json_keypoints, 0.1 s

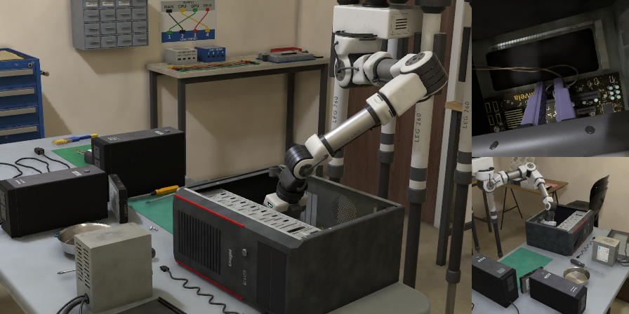R 652 94 46, 0 -36 -93, -100 3 -1, 13. Base. Camera 1837 1256 731, -64 -71 -28, -75 67 1
{"arm": {"points": [652.2, 137.3, 158.3, 668.1, 93.3, 46.6, 635.3, 94.4, 46.3]}, "base": [0.0, 0.0, 0.000]}

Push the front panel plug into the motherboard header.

{"arm": {"points": [652.6, 137.1, 160.8, 665.1, 93.2, 49.0, 638.2, 94.2, 48.9]}, "base": [0.0, -0.1, 0.000]}
